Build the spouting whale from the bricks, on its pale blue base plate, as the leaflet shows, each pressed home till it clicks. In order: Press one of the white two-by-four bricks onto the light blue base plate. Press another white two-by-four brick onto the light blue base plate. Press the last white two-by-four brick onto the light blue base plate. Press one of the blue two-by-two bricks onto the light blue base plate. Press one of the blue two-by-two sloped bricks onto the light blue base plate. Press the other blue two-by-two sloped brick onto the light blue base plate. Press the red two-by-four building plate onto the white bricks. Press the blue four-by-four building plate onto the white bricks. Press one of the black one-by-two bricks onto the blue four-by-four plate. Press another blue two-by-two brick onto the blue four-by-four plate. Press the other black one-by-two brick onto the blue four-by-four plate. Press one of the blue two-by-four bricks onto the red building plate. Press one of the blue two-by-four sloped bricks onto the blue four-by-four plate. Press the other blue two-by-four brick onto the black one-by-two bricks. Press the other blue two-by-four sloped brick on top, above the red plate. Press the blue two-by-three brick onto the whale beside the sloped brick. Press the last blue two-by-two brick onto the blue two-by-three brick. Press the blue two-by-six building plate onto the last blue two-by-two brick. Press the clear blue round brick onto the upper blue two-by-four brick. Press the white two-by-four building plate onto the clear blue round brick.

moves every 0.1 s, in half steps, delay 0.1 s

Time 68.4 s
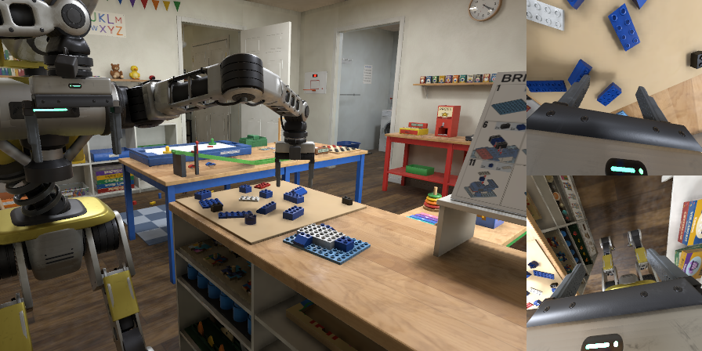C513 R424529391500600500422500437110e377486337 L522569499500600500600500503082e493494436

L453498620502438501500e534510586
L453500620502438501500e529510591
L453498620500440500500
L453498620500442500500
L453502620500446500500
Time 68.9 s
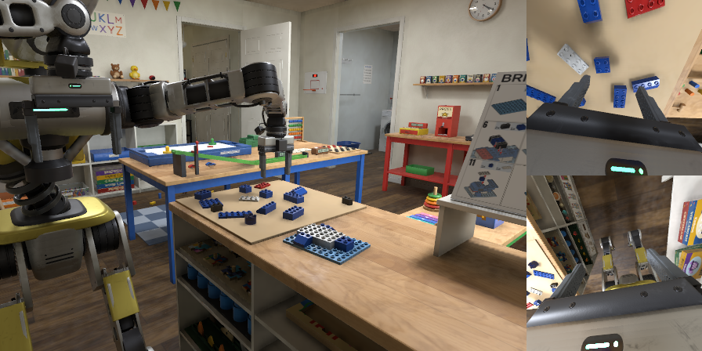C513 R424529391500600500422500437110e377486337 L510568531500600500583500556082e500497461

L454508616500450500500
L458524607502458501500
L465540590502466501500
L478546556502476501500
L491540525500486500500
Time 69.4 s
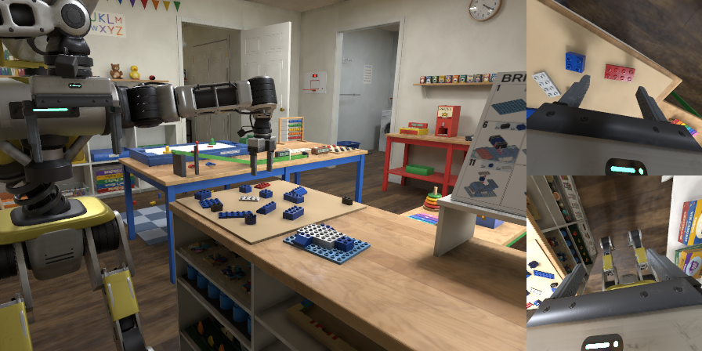C513 R424529391500600500422500437110e377486337 L500576556500600500557501582082e499504486

L499524504
hold
L502502499502500499500
hold
L500500500
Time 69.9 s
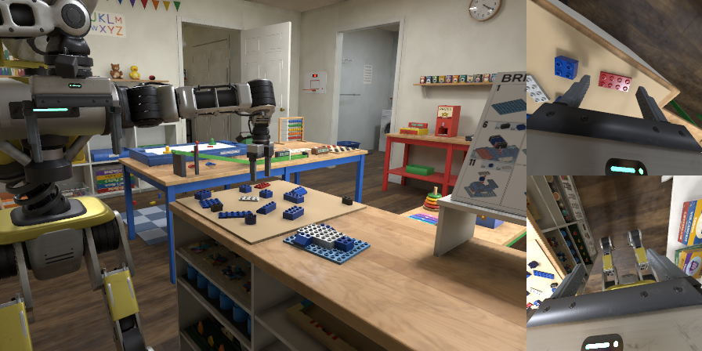C513 R424529391500600500422500437110e377486337 L500579557500600500555500583082e499504487

hold
hold
L498500499
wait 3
L499504504
L498508506
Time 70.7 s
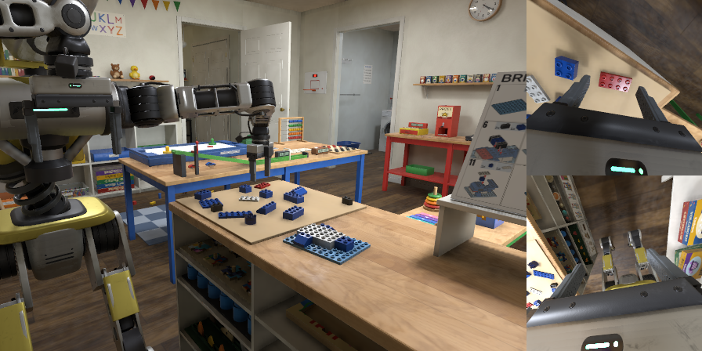C513 R424529391500600500422500437110e377486337 L499579557500600500555500583082e498504487

L498520506
L501530502
L502530501
L500522500
L498512499
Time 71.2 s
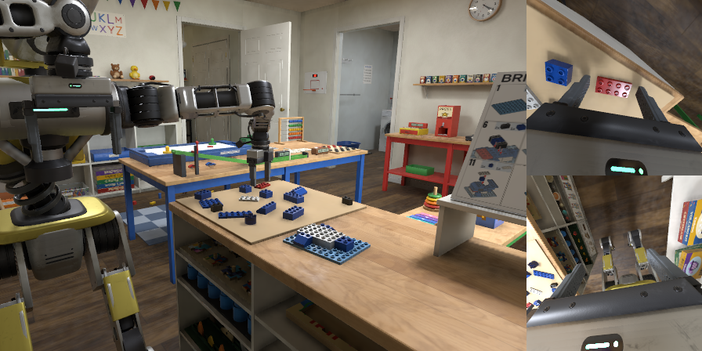C513 R424529391500600500422500437110e377486337 L499585558500600500555500583082e498506490

L500506500
L500502500
hold
L500500500500500500460
L500500500500500500460
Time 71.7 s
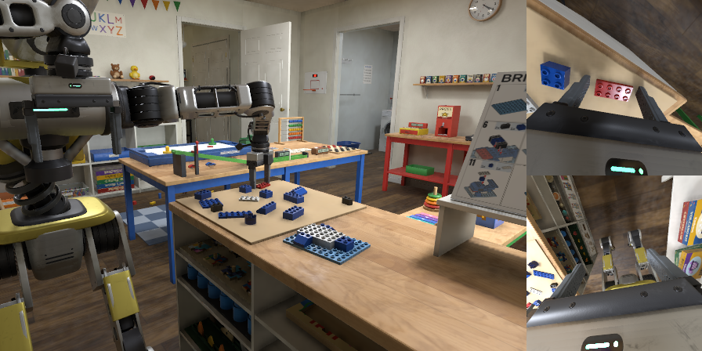C513 R424529391500600500422500437110e377486337 L499586558500600500555500583082e498506490

L500500500500500500460
L500500500500500500490
L500500500500500500490
L500500500500500500490
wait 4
L500468500
L500436494500502500500
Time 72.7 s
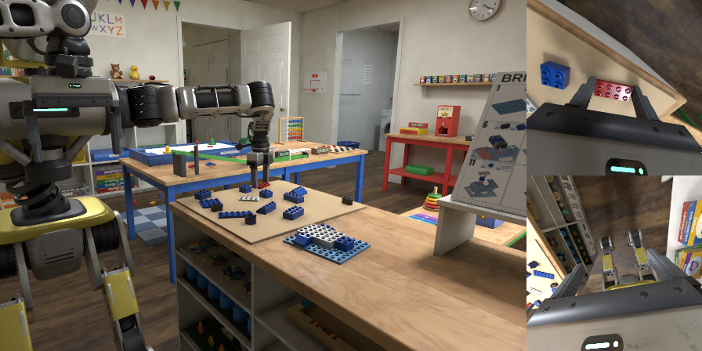C513 R424529391500600500422500437110e377486337 L499584558500600500555500583063e498506489

L497426466500504500500
L493434434500506500500
L489454397498508501500
L485476373498510501500
L483492365499512502500e494468372
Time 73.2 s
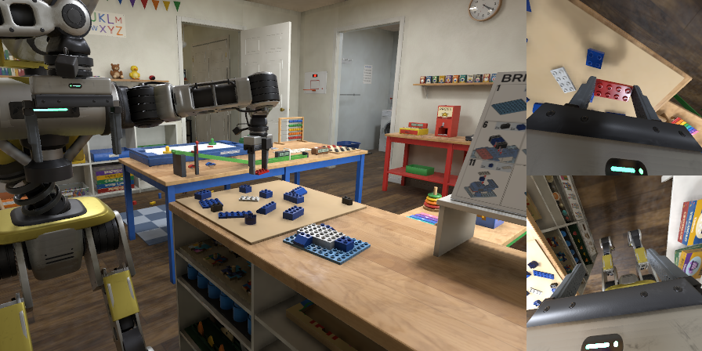C513 R424529391500600500422500437110e377486337 L497569538501600500560499580063e501499467

L484500363499512502500e482472370
L482504360498512501500
L482508362498512501500
L484520371499510502500
L486534386499508502500
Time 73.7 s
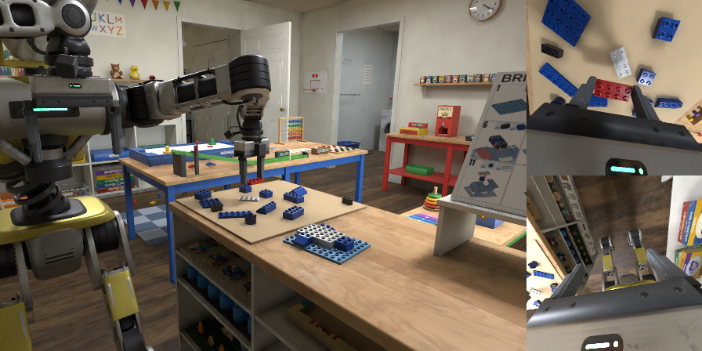C513 R424529391500600500422500437110e377486337 L492571502500600501568499573063e491494433

L490544425499506502500
L494542463498504499500
L497528487
hold
hold
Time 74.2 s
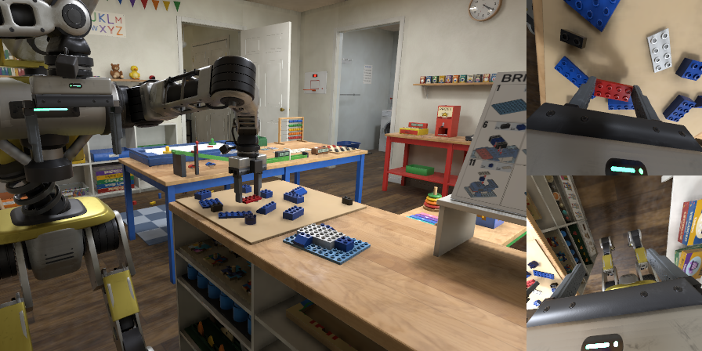C513 R424529391500600500422500437110e377486337 L491579491500600500570500571063e487497424

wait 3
L502500501
L502500499
L502500499
hold
hold
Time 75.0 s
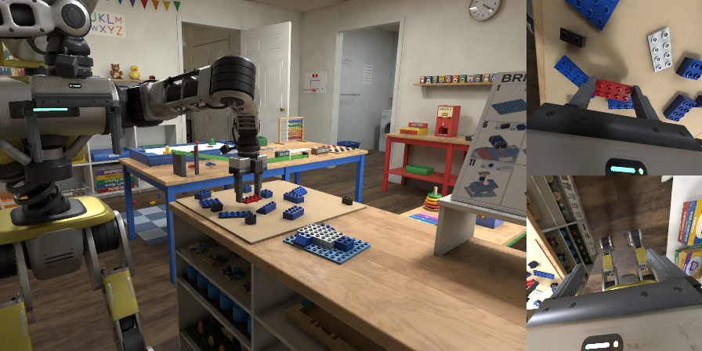C513 R424529391500600500422500437110e377486337 L491579491500600500570500571063e487497424

B501500500
B507500500
B519500500
B533500500
B544500500
B553500500
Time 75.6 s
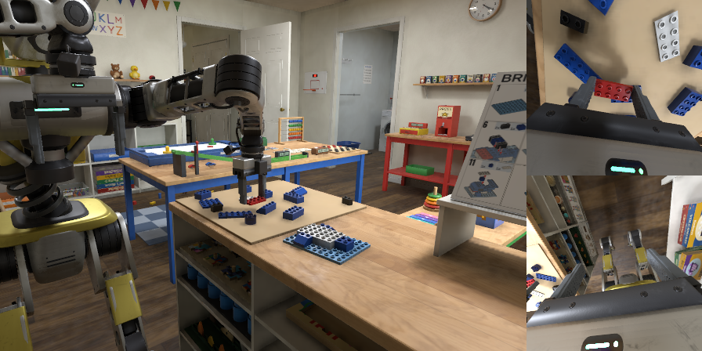C513 R430529383500600500422500437110e385486327 L497579483500600500570500571063e495497415

B560500501
B564500501
B564500500
B560500500
B554500500
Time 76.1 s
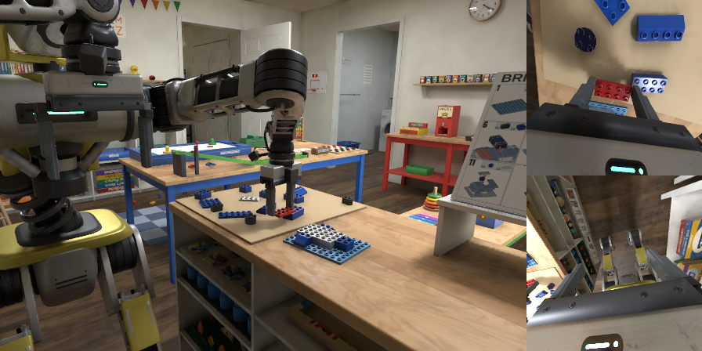C513 R451530358500600500422500437110e406486301 L518579458500600500570500571063e515497389

B546500500
B536500500
B523500500
B510500500
hold
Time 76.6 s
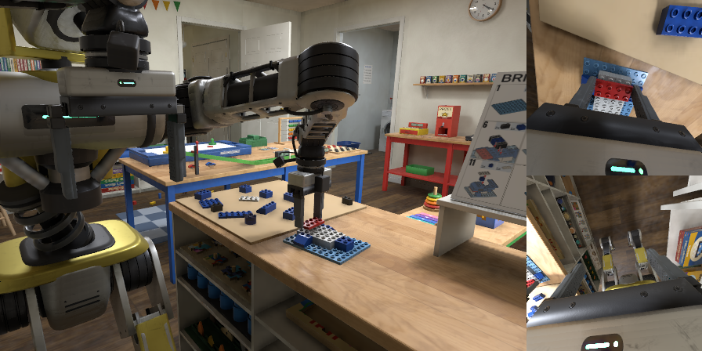C513 R463530342500600500422500437110e416486288 L531579443500600500570500571063e526497376

hold
hold
hold
hold
hold
L496502507
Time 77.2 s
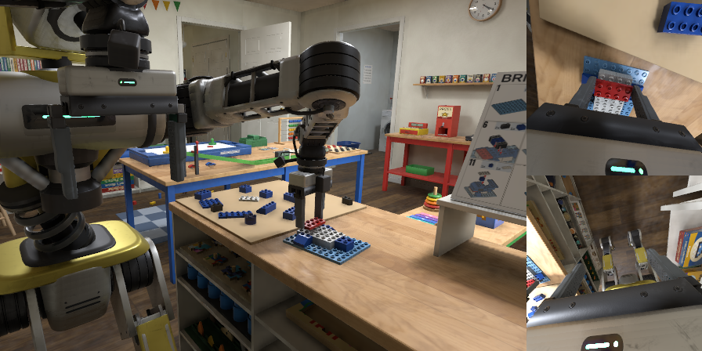C513 R463529343500600500422500437110e416486289 L530579443500600500570500571063e526497376

L494504513500502500500
L495508511
L499510504
L499508498
L497506495
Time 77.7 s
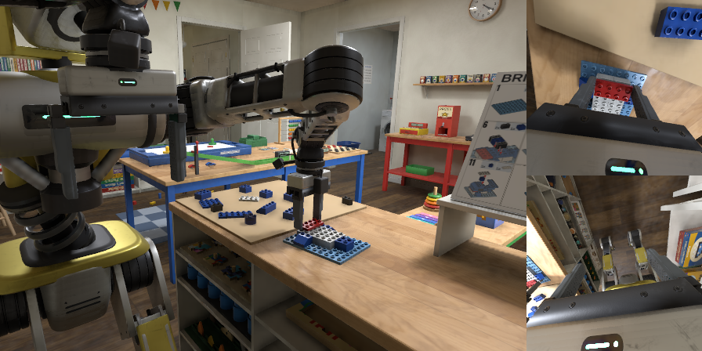C513 R463529343500600500423500437110e416486288 L529581445500600500571500571063e527498378

hold
L499500498
L499500502
L503500505
L502500501
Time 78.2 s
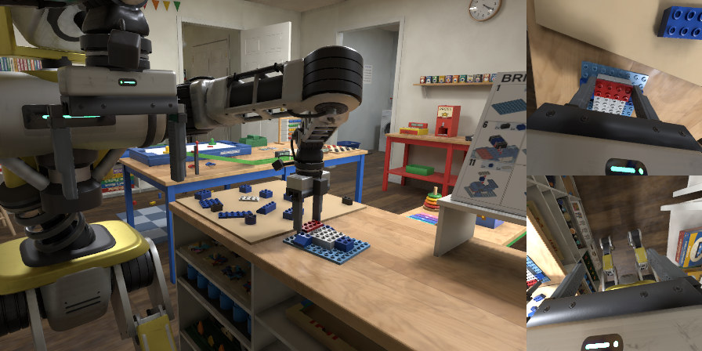C513 R463529343500600500422500437110e416486288 L529581445500600500571500570063e527498378

L500502494
L499506496
L499512502
L499518502
L499526502
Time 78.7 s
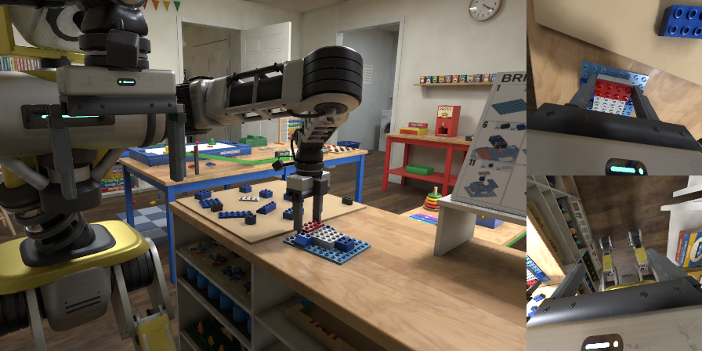C513 R463529342500600500422500437110e416486288 L529582444501600499571500571063e528498378

L499526502
L501524502
hold
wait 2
L501512502
L499504502
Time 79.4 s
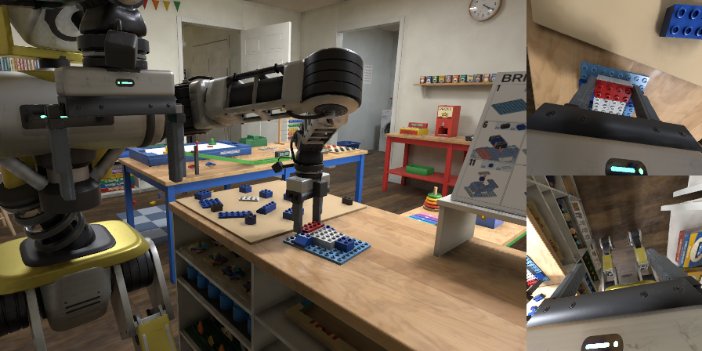C513 R462530342500600500423500437110e416486288 L529582444501600500571500571063e528499378

L499500502
L499500502501500502510
L500500500501500502508
L500500500500500500500
hold
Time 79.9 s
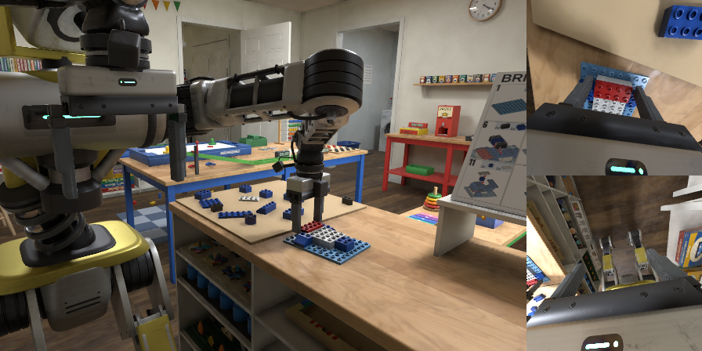C513 R463529343500600500422500437110e416486289 L529582444500600500571500570071e527499378

L500498500
L500482500
L501468498
L507474491
L512492485
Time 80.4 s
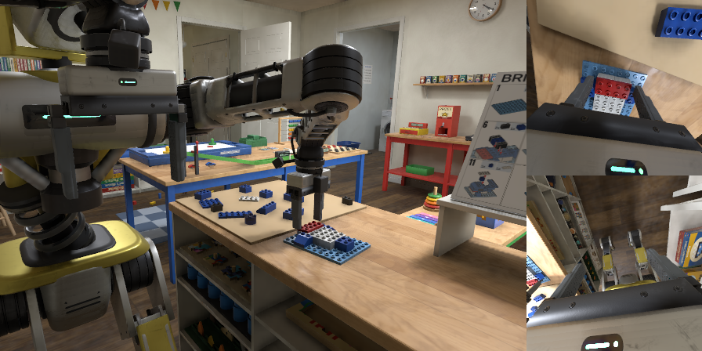C513 R463529343500600500423500437110e416486288 L529578444501600500571500570071e526496376

L511500489
hold
hold
L500500500500500500467
hold
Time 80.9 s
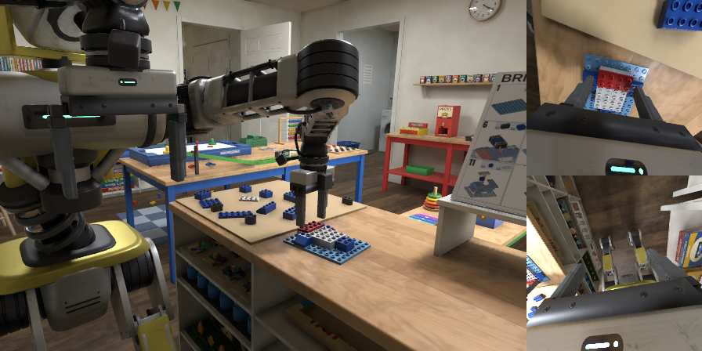C513 R463529343500600500423500437110e416486288 L531578442500600500571500570071e525496375

hold
hold
L500502500
L500506500
L500512500
